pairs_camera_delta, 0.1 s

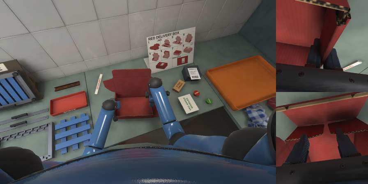R 92 61 886, 0 47 88, 6 88 -47, 59. L -163 93 918, -2 6 100, -100 5 -2, 13. Base. Head -5 61. Camera 889, 0 -49 -87

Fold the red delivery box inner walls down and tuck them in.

R: position x=-1 y=+5 z=+9 rotation rx=-1.1 ry=+0.3 rz=-0.2 grip=+1 | L: position x=-6 y=+8 z=+16 rotation rx=-0.9 ry=-0.4 rz=-0.7 grip=-13 | base forward=+0 left=+0 turn_left=+0.0
